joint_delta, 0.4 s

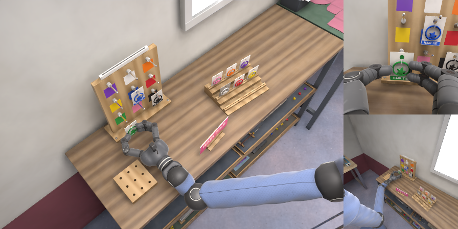R joints 8 2 -41 76 50 1 101, 854 -37 80, 98 -18 0, -18 -98 0, 34, tips 0 -30 158, 15 26 160, -15 27 160. Torso joints 912. Base. Camera 340 300 1069, 37 -41 -83, -79 -61 -5

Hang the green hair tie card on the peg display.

R508492505488505504498496t500502499i500498500m500499500 B500500500
